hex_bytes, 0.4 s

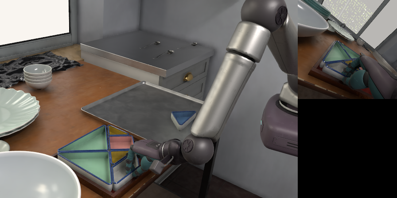R 5 571 728, -27 94 19, -71 -33 62, 0, tips 15 40 125, 25 54 126, 7 56 125, -10 43 56, -22 42 51. Base. Camera 1435, 4 42 90, 100 -8 0

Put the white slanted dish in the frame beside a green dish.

8018047F4800800800CF67EE7598068098AF80480689580D8048008287FF7E5814800800800
